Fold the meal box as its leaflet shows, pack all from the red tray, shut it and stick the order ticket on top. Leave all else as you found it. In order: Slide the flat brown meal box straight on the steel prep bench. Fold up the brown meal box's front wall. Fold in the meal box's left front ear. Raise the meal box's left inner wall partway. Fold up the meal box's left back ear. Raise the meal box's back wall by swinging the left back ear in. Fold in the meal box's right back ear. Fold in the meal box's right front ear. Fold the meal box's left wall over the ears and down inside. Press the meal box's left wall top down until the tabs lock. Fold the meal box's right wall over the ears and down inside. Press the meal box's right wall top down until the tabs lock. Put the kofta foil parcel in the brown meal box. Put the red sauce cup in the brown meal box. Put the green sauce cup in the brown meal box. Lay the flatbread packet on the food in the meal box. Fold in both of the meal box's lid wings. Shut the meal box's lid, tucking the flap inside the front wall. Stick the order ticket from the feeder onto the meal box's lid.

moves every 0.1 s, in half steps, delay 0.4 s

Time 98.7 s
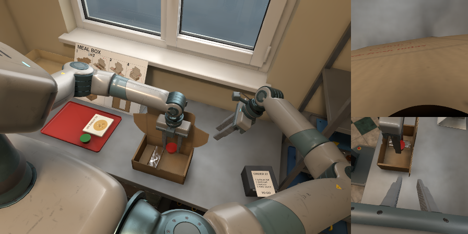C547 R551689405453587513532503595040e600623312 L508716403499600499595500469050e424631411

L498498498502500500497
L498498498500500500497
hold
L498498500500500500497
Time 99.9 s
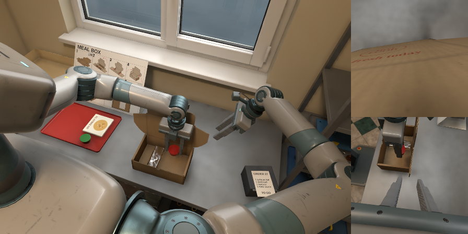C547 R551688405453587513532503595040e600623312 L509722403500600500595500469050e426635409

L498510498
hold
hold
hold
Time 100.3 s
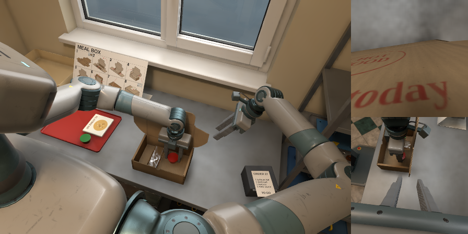C547 R551689405453587513532503595040e600623312 L509736403500600500595500469050e428642406

hold
L498498498500502500497
L498498498500502500515
hold
hold
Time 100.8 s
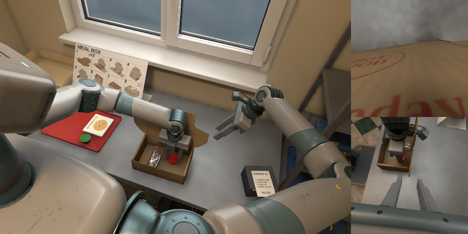C547 R551688405453587513532503595040e600623312 L509738403500600500595500469050e428643405

L496498500
L492470500
L482422501
L456388502e450438544
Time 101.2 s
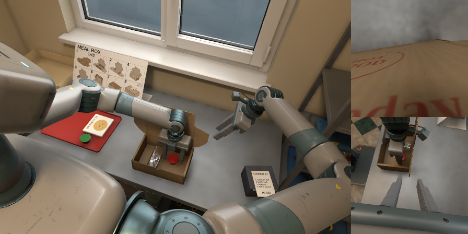C547 R551688405453587513532503595040e600623312 L509738403500600500595500468065e428643405

L418382504e418432552
L380402509e384442551
L349426515e358452544
L329450523e338464533
L319470526e329470521
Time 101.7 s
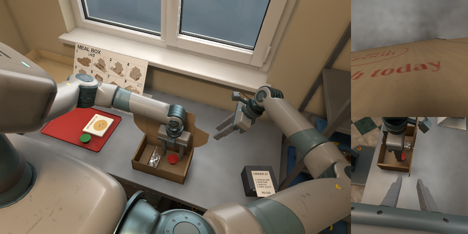C547 R551689405453587513532503595040e600623312 L507729404500600500595500468065e424638408

L314482532e323474508
L314492536e324472496
L314500542
L316506548
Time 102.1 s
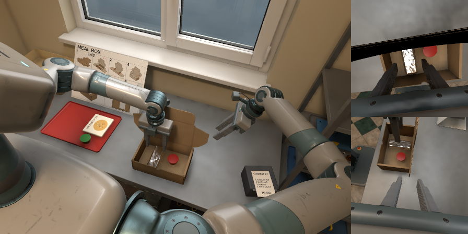C547 R551688405453587513532503595040e600623312 L486715406501600501595500468065e403629416

L318510552
L319514554e346474453
L321520556
L323528556
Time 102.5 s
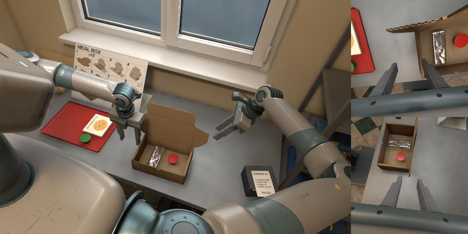C547 R551688405453587513532503595040e600623312 L458714412501600500595500468065e375625417

L340534551
L366534542
L407526530
L445516516
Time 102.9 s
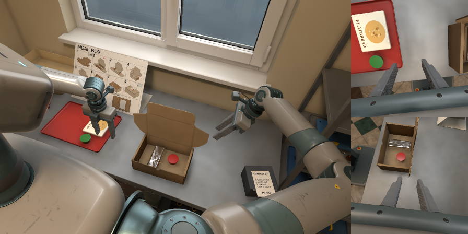C547 R551688405453587513532503595040e600623312 L429716421501600500595499468065e349621410

hold
hold
hold
hold
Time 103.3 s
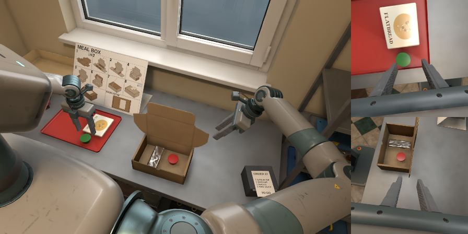C547 R551688405453587513532503595040e600623312 L407721428500600499595499468065e333620401

hold
hold
L498534500502498500500e514512507
L498568500
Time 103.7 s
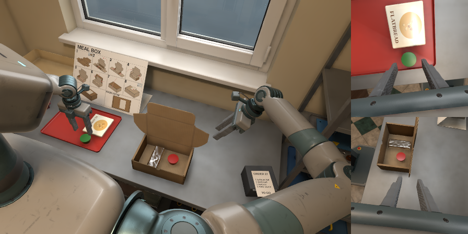C547 R551688405453587513532503595040e600623312 L404722429500600500595500468065e331620400

L498580498
L498568498
L498548498
L498534498
L500518498
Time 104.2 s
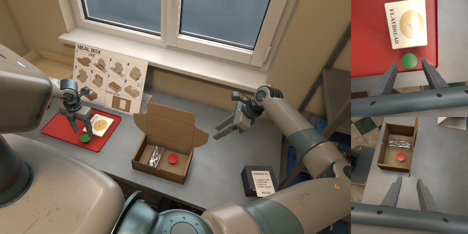C547 R551688405453587513532503595040e600623312 L403728430500600500595500469065e333621400

hold
hold
hold
hold
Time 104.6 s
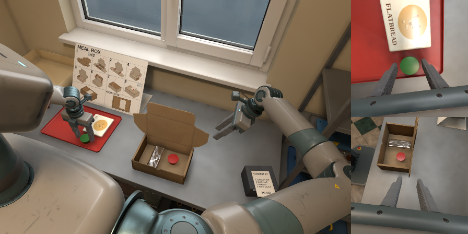C547 R551688405453587513532503595040e600623312 L403737430500600500595500469065e335626401

L500498498500500500497
hold
L500498498500500500497
L500498498500500500497
L500498498500500500497
L500498498500500500497
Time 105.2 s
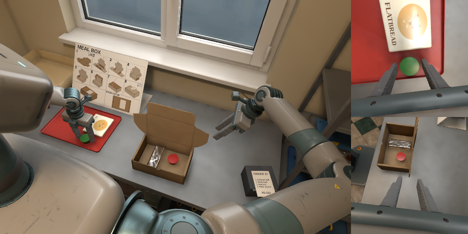C547 R551688405453587513532503595040e600623312 L403737430500600500595500469063e335627401

L500498498500500500497
L500498498500500500497
L500498498500500500497
L498498498500500500497
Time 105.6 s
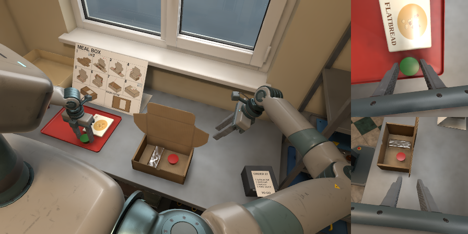C547 R551688405453587513532503595040e600623312 L403737430500600500595500469057e335627401

L498498498502500500497
L498498498502498500497
L508474494500498500497
L522428491500500500497
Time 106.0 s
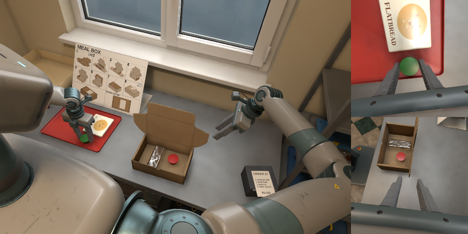C547 R551688405453587513532503595040e600623312 L403737430500600500595500469051e336627401

L551394482500500500497e511460519
L585388470500500500497e535462532
L618404457500500500497e570476547
L644428450500500500497e600492556
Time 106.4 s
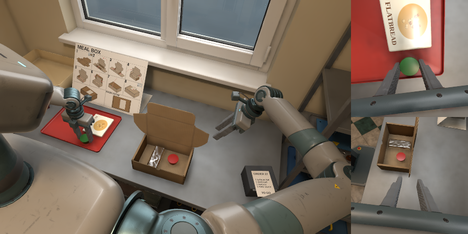C547 R551688405453587513532503595040e600623312 L403737429500600500595500469050e335627401

L658450447500500500497
L665466443498500500497
L669478439498500500497
L669486435500500500497e662524541
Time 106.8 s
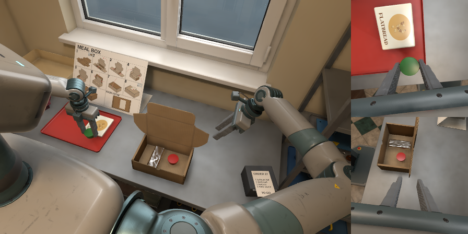C547 R551688405453587513532503595040e600623312 L415721426500600501595500469050e339621404

L669492431500500500497
L669494431
L669496429500500498497
L667496429500500498497e672524498
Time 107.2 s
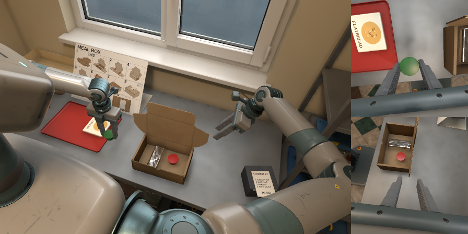C547 R551689405453587513532503595040e600623312 L440715418500600500595500469050e359623413

L667498427500500498497e675522486
L665500427500500498497e673518476
L649506432500502498497
L621512441500502498497
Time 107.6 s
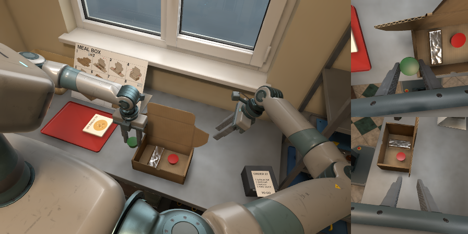C547 R551688405453587513532503595040e600623312 L468714407499600500595501470050e386627417

L582512456500500498497
L545508474502500498497
L519504487502500498497
L504500494500500498497
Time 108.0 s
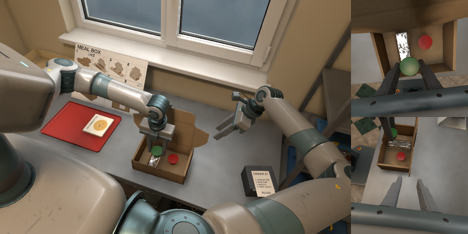C547 R551689405453587513532503595040e600623312 L494714396499600500595501469050e413630414

L500498498500500498497
L498498500500500498497
L498498500500500498497
L496498498500500500497
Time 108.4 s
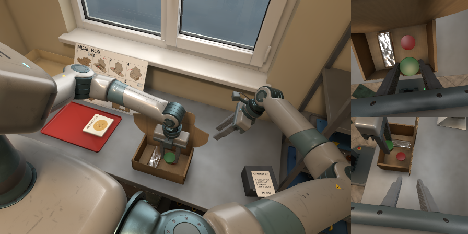C547 R551688405453587513532503595040e600623312 L505716391499600500595501469050e424633411

L496524498500500500497
L496570496500500500497
L498602496e509556474
L498608496e509556472
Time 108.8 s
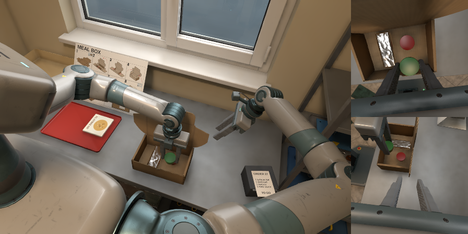C547 R551688405453587513532503595040e600623312 L505716391500600500595500469050e424633411

L498588498
L496562498
L496536498500500500497
hold
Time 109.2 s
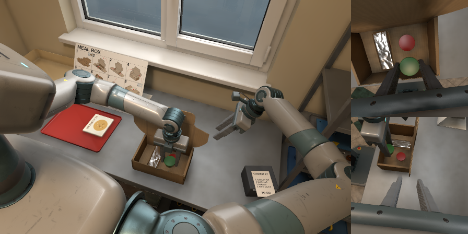C547 R551688405453587513532503595040e600623312 L505725390500600500595500469050e424638409

hold
hold
L498498500500500500497
L498498500500500500497
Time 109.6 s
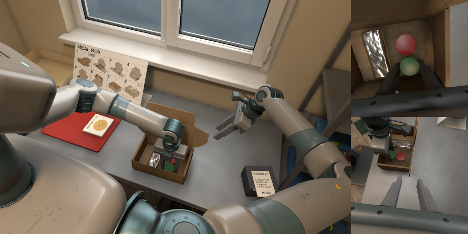C547 R551688405453587513532503595040e600623312 L505737390500600500595500469050e425644406

L498498500500500498497
L498498498500500498497
L496498498500500500497
L496498498500500500497
hold
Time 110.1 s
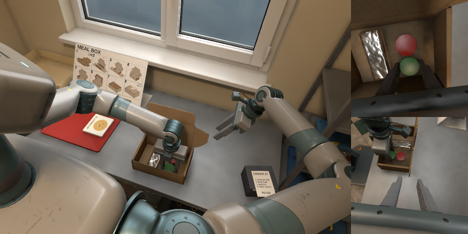C547 R551688405453587513532503595040e600623312 L505738390500600500595500469050e425644405

L494498500500500500497
L494498500500500500497
L494498500500500500497
L496498498500500500497
L498498498500500500497
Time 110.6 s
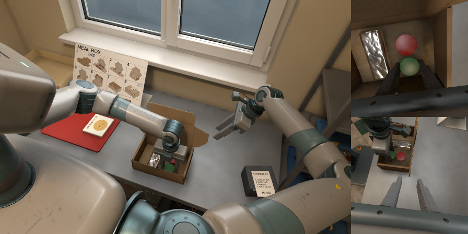C547 R551688405453587513532503595040e600623312 L505738390500600500595500469050e425645405

L498498498500500500497
L498498498500500500497
L498498500500500500515
hold
L496496500
L492460502
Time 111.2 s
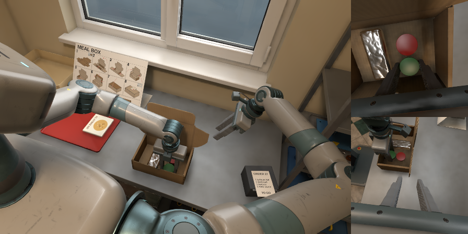C547 R551688405453587513532503595040e600623312 L504738390500600500595500469050e424645405

L482414505
L459388518e454436542
L429388531e428430549
L396408545e398438548
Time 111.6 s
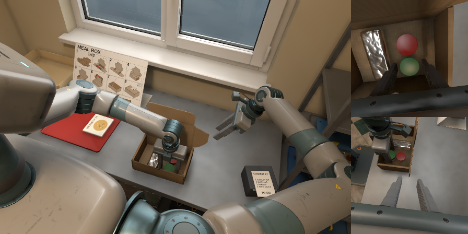C547 R551688405453587513532503595040e600623312 L504737390500600500595500469065e424645405

L369432554500500500500e372450540
L353454560e354458532
L343470563500502500500e347462521
L341484565
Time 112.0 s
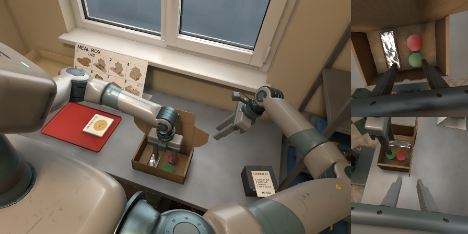C547 R551689405453587513532503595040e600623312 L498722394500600500595500469065e418637411

L343490571
L348496579500502502500
L354502590
L360506598e381472481
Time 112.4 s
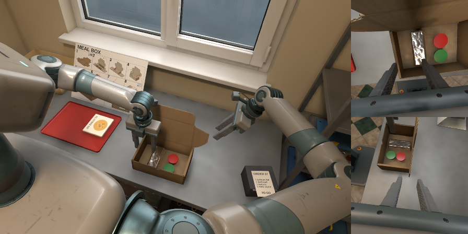C547 R551688405453587513532503595040e600623312 L475714403501600500595500469065e396629417

L363510606
L367512610500502500500
L371516612
L375522615
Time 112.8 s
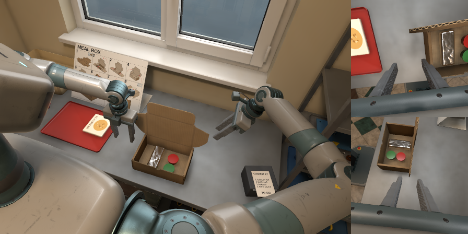C547 R551688405453587513532503595040e600623312 L452714417500600500595500468065e371625416

L381532615e455494482
L399532604502502502500e476500489
L420528585e492504496
L450518554
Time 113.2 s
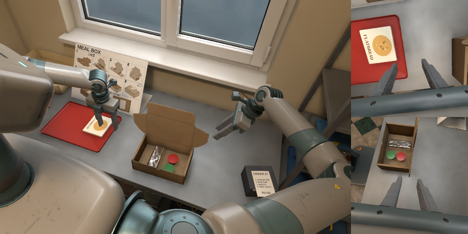C547 R551688405453587513532503595040e600623312 L431716434500600500594499467065e355621412

L473510529502500500500
hold
L496498502
hold
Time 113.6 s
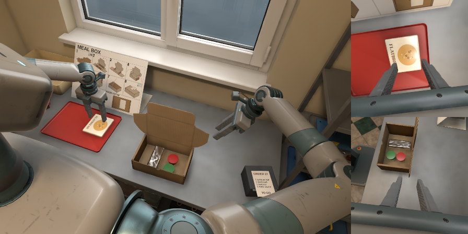C547 R551688405453587513532503595040e600623312 L415722450500600499594500466065e348621409

hold
hold
hold
L500498498
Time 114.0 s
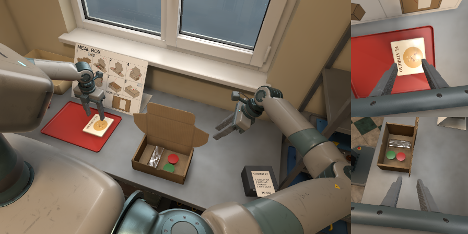C547 R551688405453587513532503595040e600623312 L413722453500600500594500466065e348621409

L502498498
hold
L502498498
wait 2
L500526498500500500540
L500554498500502500540
L500572498500502500540
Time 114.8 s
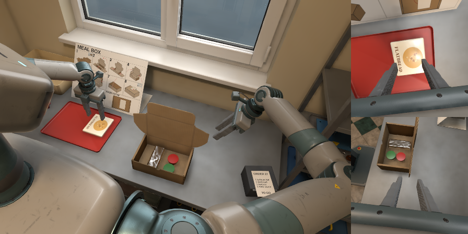C547 R551688405453587513532503595040e600623312 L414722453500600500594500466065e348621409

L500574498500502500527
L500558500
L500542498
L498530498
L498524496
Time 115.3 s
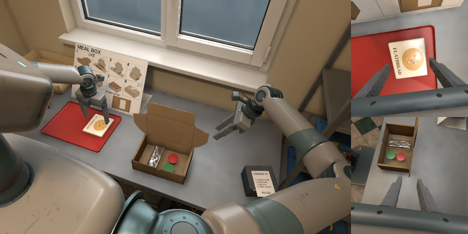C547 R551688405453587513532503595040e600623312 L414729453500600500594500466107e350625409

L500516498
hold
hold
hold
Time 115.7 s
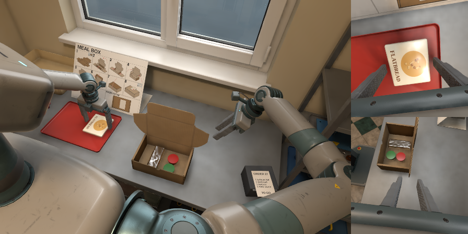C547 R551688405453587513532503595040e600623312 L414737453500600499594500465125e352630409

hold
L498498498500500500495
hold
hold
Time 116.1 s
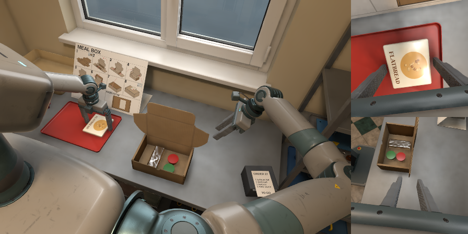C547 R551688405453587513532503595040e600623312 L414740453500600500594500465125e353631409

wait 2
L500498498502500500495
hold
L500498498500500500495
hold
L498498498500500500495
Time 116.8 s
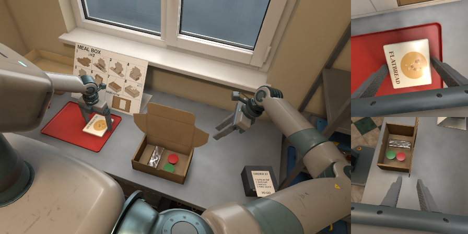C547 R551688405453587513532503595040e600623312 L414740453500600500594500465114e353631409

hold
L498498498500500500495
L504474492e500486504
L513430483e490462508
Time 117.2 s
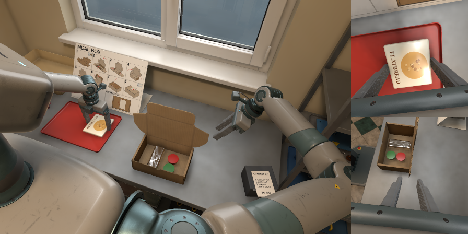C547 R551688405453587513532503595040e600623312 L414740453500600500594500465109e353631409

L534398461e486448509
L557392434e493450512
L578408409500498500500e509462514
L595428392
L605446381498498500500
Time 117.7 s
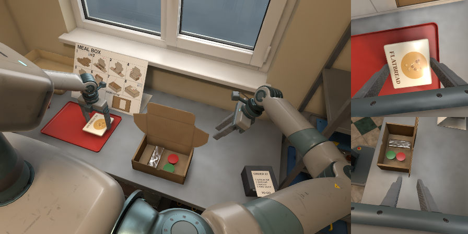C547 R551688405453587513532503595040e600623312 L415734452500600500594500465108e352629409

L614464375498498500500
L620476377498496500500
L625484383e603524525
L635488398e621522525
